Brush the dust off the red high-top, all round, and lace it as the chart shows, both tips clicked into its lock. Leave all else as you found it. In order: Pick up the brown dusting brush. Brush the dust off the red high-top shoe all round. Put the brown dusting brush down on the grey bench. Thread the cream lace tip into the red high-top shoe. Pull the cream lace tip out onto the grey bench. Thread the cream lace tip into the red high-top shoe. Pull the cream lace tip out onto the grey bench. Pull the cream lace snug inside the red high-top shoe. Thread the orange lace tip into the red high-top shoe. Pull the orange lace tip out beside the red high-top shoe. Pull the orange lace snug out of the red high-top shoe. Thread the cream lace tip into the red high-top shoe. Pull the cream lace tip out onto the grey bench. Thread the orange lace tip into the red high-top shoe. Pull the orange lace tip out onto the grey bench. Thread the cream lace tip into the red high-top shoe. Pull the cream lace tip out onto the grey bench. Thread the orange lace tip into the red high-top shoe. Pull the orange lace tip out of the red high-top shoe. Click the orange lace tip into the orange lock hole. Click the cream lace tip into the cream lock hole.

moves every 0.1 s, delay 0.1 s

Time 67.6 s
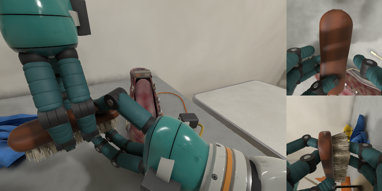C530 R484529287414500550500600500031t500476645i512524646m488524646e606535237 L477526286500600500445500584057t500538645i512463647m488463646e406474267 E488530

hold
hold
L500501500t500495500i500505500m500505500
hold
Lt500495500i500505500
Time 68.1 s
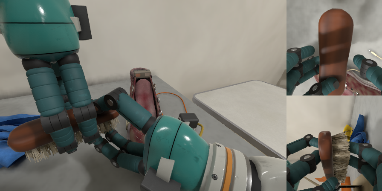C530 R484529287414500550500600500031t500476645i512524646m488524646e606535237 L477526286500600500445500584057t500538645i512463647m488463646e406474267 E488530

Lt500495500i500505500m500505500
Lt500495500i500505500
Lt500495500i500505500m500504500
Lt500495500i500505500m500504500
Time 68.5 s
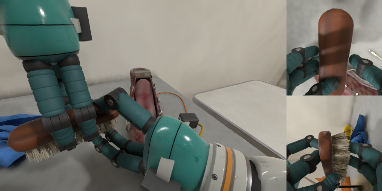C530 R484529287414500550500600500031t500476645i512524646m488524646e606536237 L477527286500600500445500584043t500530645i512470647m488470646e406474266 E488530

Lt500495500i500505500m500504500
Lt500496500i500505500m500504500
Lt500501500i500500499m500504500
Lt500493498i500505498m500504499
Lt500480493i500516495m500514496
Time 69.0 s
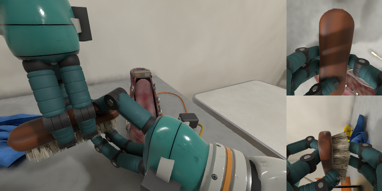C530 R484529287414500550500600500031t500476645i512524646m488524646e606536237 L477527286500600500445500584035t500527646i512474647m488474647e406474266 E488530

Lt500468486i500525492m500523492
L500500500t500467483i500527490m500525490
Lt500469484i500527490m500526490
hold
Rt500523492i500481494m500481493 Lt500470485
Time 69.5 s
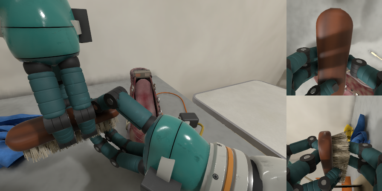C530 R484529287414499550499600500032t500475645i512524646m488524646e606535237 L477527286500600500445500583027t500521644i512477646m488477646e406475266 E488530

Rt500508498i500493498m500493498
Rt500499500i500501500m500501500
Rt500498500i500502500m500502500
Rt500498500i500504500m500504500
Rt500497500i500504500m500504500
Rt500491500i500510500m500510500
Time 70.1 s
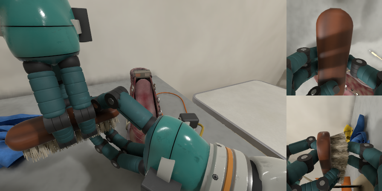C530 R484529287414500550500600500039t500471645i512526646m488527646e606536236 L477527286500600500445500583027t500521644i512477646m488477646e406475266 E488530

Rt500490500
Rt500493500
Rt500498500
Rt500501500
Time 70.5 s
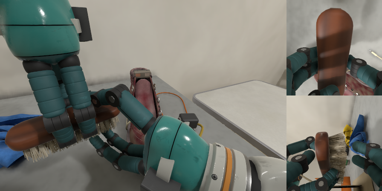C530 R484529287414500550500600500056t500462645i512535646m488535646e606536237 L477527286500600500445500584027t500521644i512477646m488477646e406474266 E488530

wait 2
R500499500 L495501502
L490501505
R500499499 L484500507
R501499500 L480500509
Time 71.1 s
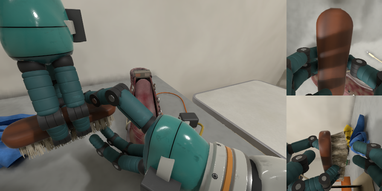C530 R484529287414500550500600500056t500463645i512535646m488535646e606535237 L475527287500600500445500584027t500521644i512477646m488477646e404474266 E488530

R505497503498500499500 L478500511500501499500
R510493508495500498500 L478500512501503499500
R516488514491500495500 L481500513501506499500
R519484519486501493500 L484501514501508498500
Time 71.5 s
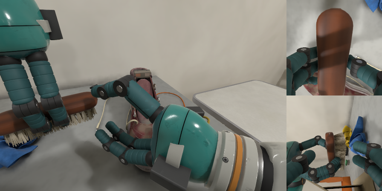C530 R487527289414504550502600495056t500463645i512535646m488536646e609532241 L465527292501600501448500585027t500521644i512477646m488477646e398474261 E488530

R518482525482502490500 L488501512501508498500
R514481528478504488500 L492501508501506499500
R511479530476505486500 L495500504
R510480530475506485500
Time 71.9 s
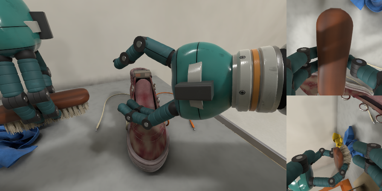C530 R494520300418532548516593467056t500463645i512536646m488536646e617510265 L461527296503600501457500590027t500521644i512477646m488477646e394473258 E488530

R509480530475508485500e489436541
R508482528475510485500e483446533
R505486525476511484500e476456530
R502492522476511483500
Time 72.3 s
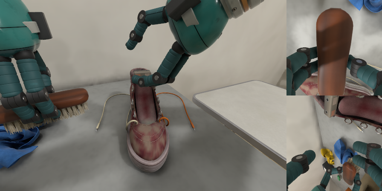C530 R499513313435565540528570434056t500463645i512536646m488536646e613483283 L460528297503600502457500590027t500521644i512477646m488477646e394473258 E488530

R500495519478512483500
R499496518479513483500
R499497518480514482500
R499499518482514482500
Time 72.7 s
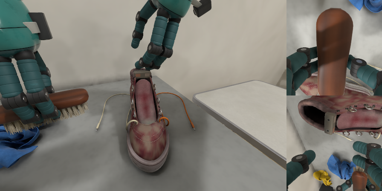C530 R500512321461588525527537411056t500463645i512536646m488536646e598471294 L460528296503600502456500590027t500521644i512477646m488477646e394474258 E488530

R500502515486512484500
R502506511490509488500
R504509506495505493500
R504509503
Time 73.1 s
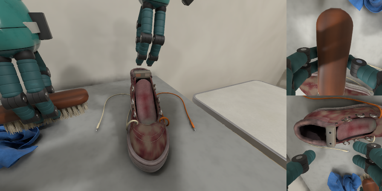C530 R501513326483598511518514403056t500463645i512536646m488536646e583466300 L460528296503600502456500590027t500521644i512477646m488477646e394473258 E488530

R503506501
R501503501
hold
Lt500471486i500527489m500526489
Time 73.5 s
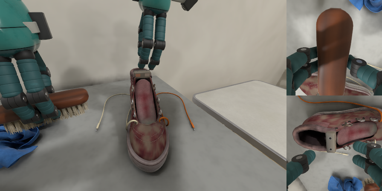C530 R502516327484598511518514403056t500463645i512536646m488536646e583467300 L460528296503600502456500590027t500521644i512477646m488477646e394474258 E488530

Rt500504500i500496500m500496500
Rt500510500m500495500
Rt500505500i500496500
Rt500505500i500496500m500496500
Rt500503500i500496500m500496500
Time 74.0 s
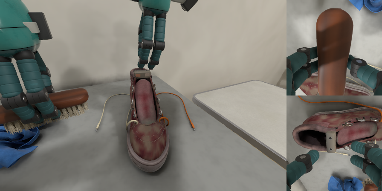C530 R501516327484598511518514403046t500469645i512532646m488532646e582467300 L460528296503600502456500590027t500521644i512477646m488477646e394474258 E488530

Ri500496500m500496500
Rt500501500i500500501m500500501
Rt500506499i500496500m500496500
Rt500501500i500497500m500498500
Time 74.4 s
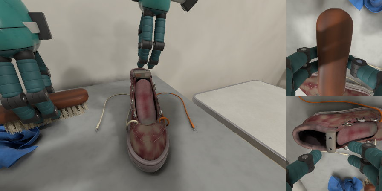C530 R501516327484598511518514403040t500472645i512529647m488529647e582467300 L460528296503600502456500590027t500521644i512477646m488477646e394474258 E488530

Rt500505499i500495499m500495499
Rt500498500i500499500m500499500
hold
Rt500497501
R500501500t500500501
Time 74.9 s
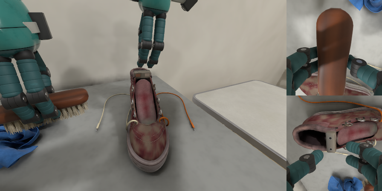C530 R501516327484598511518514403034t500474645i512525646m488525646e583467300 L460528296503600502456500590027t500521644i512477646m488477646e394474258 E488530

R499507503500501500500t500504499i500497499m500497499
R498514506500502500500t500501500i500499500m500499500
R498519507499503500500
R498519506
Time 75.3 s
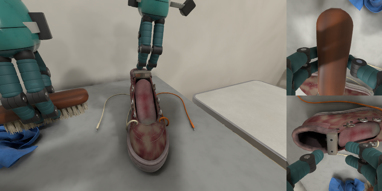C530 R501519328484598512517514402032t500475645i512524646m488524646e582469300 L460528296503600502456500590027t500521644i512477646m488477646e394474258 E488530

R499515503m500501500
R500510501
R500505500
hold
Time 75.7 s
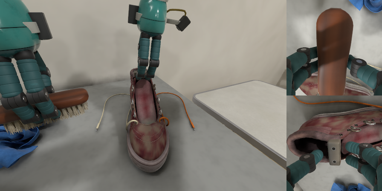C530 R501525330484598511515513402033t500474645i512525646m488525646e581472300 L460528296503600502456500590027t500521644i512477646m488477646e394474258 E488530

hold
Rt500504500i500496500m500496500
Rt500505500
Rt500505500i500496500m500496500
Rt500505500i500496500m500496500
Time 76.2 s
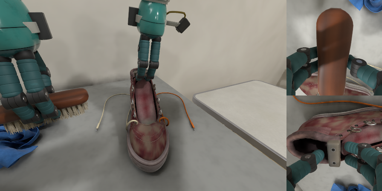C530 R501525330484598511515513402028t500477645i512522646m488523646e581472300 L460528296503600502456500590027t500521644i512477646m488477646e394473258 E488530

Rt500505500i500496500m500496500
Rt500505500i500496500m500496500
Rt500505500i500496500m500496500
Rt500499500i500496500m500496500
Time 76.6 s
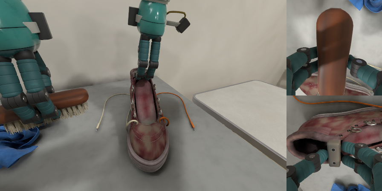C530 R501525330484598511515513402019t500482645i512518646m488519646e581472300 L460528296503600502456500590027t500521644i512477646m488477646e394474258 E488530

Rt500499500i500501500m500496500
Rt500503499i500499500m500499500
Rt500516494i500490497m500492497
Rt500528486i500480492m500482492
Rt500534479i500474487m500475487
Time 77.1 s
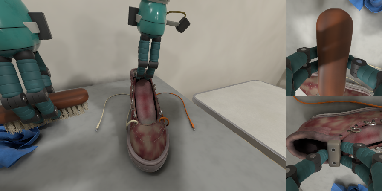C530 R501525330484598511515513402015t500484646i512516647m488516647e581472300 L460528296503600502456500590027t500521644i512477646m488477646e394474258 E488530

Rt500532480
Rm500475488
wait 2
Le500491502
Le500477502
Le500469502
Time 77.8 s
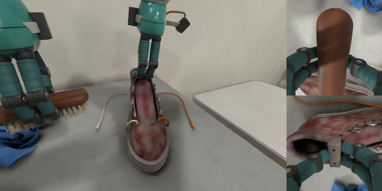C530 R501525330485598511515513402012t500486645i512515646m488515646e581472300 L461528296503600502456500590027t500521644i512477646m488477646e394472258 E488530

Le502466502
L500500499499500500500e504467502
L500499500e505467501
Le507468501
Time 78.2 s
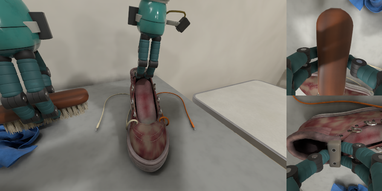C530 R501525330485598511515513402012t500486645i512515646m488515646e581472301 L461527296503600501457500590027t500521644i512477646m488477646e395458259 E488530

Le508470501
Le510470500
Le512470500
Lt500471487m500527488e512472500
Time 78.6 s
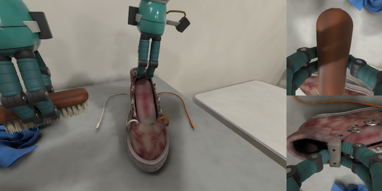C530 R501525330485598511515513402012t500486645i512515646m488515646e581472300 L461527296503600501457500590027t500521644i512477646m488477646e398445259 E488530

hold
hold
hold
R500502500501500500500 L507500499
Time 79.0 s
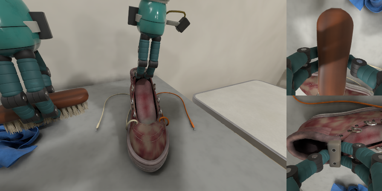C530 R501525330484598511515513402012t500486645i512515646m488515646e581472300 L461527297503600501457500590027t500521644i512477646m488477645e401438260 E488530

R500504500 L517501498500501500500e512498508
R500504499 L529501497500503500500e521498513
L538501497500504499500e527500517
L542502497500504499500e530501518
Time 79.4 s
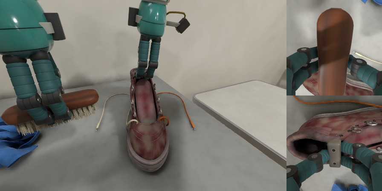C530 R500526330484598512515514402012t500486645i512515646m488515646e581473300 L468528296503600501458500591027t500521644i512477646m488477645e406438263 E488530

L543503496500504499500e532503517
L544501497501504499500
L543501497501503499500
L539503496500503500500
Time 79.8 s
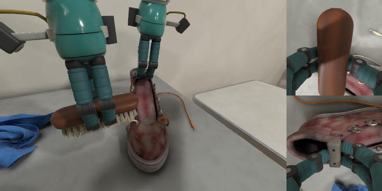C530 R500526330484598512515514402012t500486645i512515646m488514646e581472300 L484529294504600501463501593027t500521644i512477646m488477645e420439270 E488530

L533505497500503500500
L522509498501502499500e520505507
L510513500e511505504
L504516500
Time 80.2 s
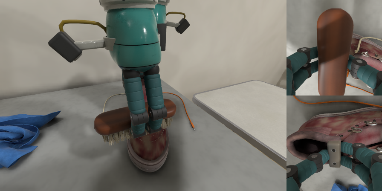C530 R500526330484598512515514402012t500486645i512515646m488514646e581473300 L500531293505600501468500595027t500521644i512477646m488477645e432441274 E488530

L501515501
L500513500
L500509500
hold
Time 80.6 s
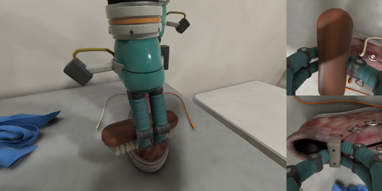C530 R500526330484598512515514402012t500486645i512515646m488514646e581473300 L501537293505600502468500595027t500521644i512477646m488477645e434445276 E488530

hold
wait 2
L500500501
L500502501
L500505500
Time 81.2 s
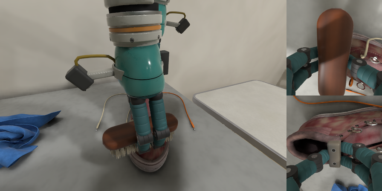C530 R500526330484598512515514402012t500486645i512515646m488514646e581473300 L501539293505600502468500595027t500521644i512477646m488477645e434446276 E488530

L500506500
L501506500
L501505500
R500500500 L500500500
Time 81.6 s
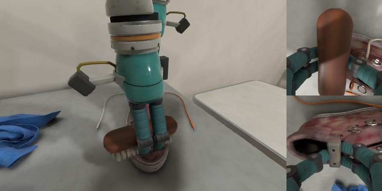C530 R500526330484598512515514402012t500486645i512515646m488514646e581473300 L501541293505600502468500595027t500521644i512477646m488477645e434447276 E488530

hold
hold
hold
hold
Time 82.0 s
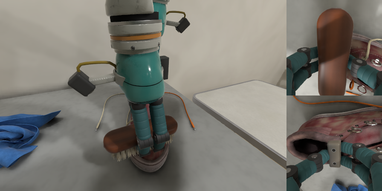C530 R500525330484598511515514402012t500486645i512515646m488515646e581472300 L501540293505600502468500595027t500521644i512477646m488478645e434447276 E488530

hold
L502500501
L509500503
L516500505
L520501506
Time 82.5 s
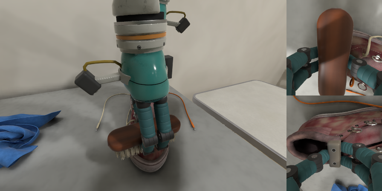C530 R501525330485598511515514402012t500486645i512515646m488515646e581472300 L504540294505600502468500595027t500522644i512477646m488478645e436448276 E488530

L515502505
L501502500
L488502496
L481503494
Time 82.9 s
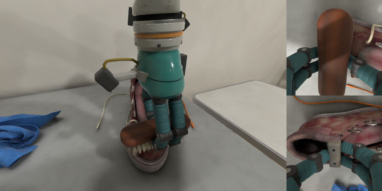C530 R500526330484598511515514402012t500486645i512515646m488515646e581472300 L507540295505600502468500595027t500522644i512478646m488478645e440449277 E488530

L484503495
L498502499
L511501503
L518501506
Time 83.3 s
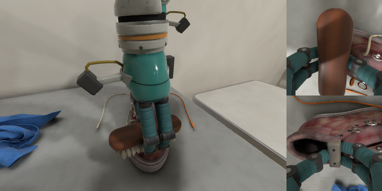C530 R501525330485598511515514402012t500486645i512515646m488515646e581472301 L504540294505600502468500595027t500522644i512478646m488478645e436449277 E488530

L515501505
L501501500
L487502496
L480503493
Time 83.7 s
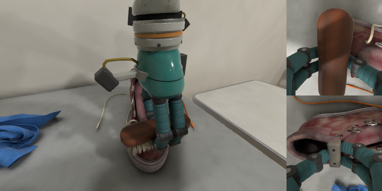C530 R500525330484598511515514402012t500486645i512515646m488515646e581472300 L507540295505600502468500595027t500522644i512478646m488478645e440450277 E488530

L484502495
L499501500
L512501504
L519500506
